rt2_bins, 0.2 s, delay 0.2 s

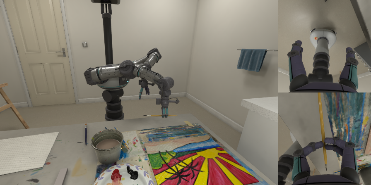R 465 -119 51, 1 0 -100, 56 -83 1, 2, tips 0 -8 85, 8 5 85, -8 5 85. L 276 -4 89, 0 0 -100, 0 -100 0, 83, tips 0 50 96, 8 -49 97, -8 -49 97. Camera 693 -696 388, -52 79 -33, 83 55 1

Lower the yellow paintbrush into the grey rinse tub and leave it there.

0 125 114 143 126 113 106 255 128 128 128 128 128 128 128 128 128 128 128 128 128 128 128 0 128 128 128 128 128 128 128 128 128
